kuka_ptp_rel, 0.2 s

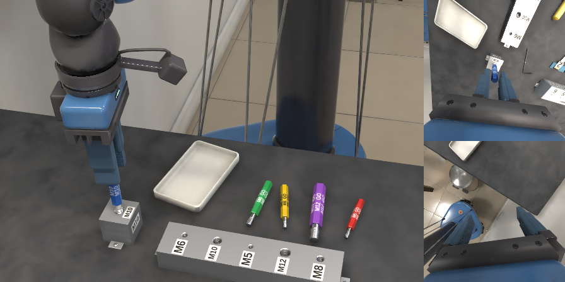R joints -33 25 95 7 -106 140, 518 93 1046, 14 22 -96, 96 -27 8, 94. L joints 15 50 37 0 -87 -63, 676 377 967, 0 0 -100, 74 67 0, 22. Torso joints 785. Camera 938 900 1470, -48 -60 -64, -75 66 -5

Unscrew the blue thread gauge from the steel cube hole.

R: PTP_REL {A1 0.02, A2 0.02, A3 -0.06, A4 0.01, A5 0.03, A6 -0.02}
L: PTP_REL {A1 -0.02, A2 0.61, A3 -1.25, A4 0.00, A5 0.39, A6 -24.24}
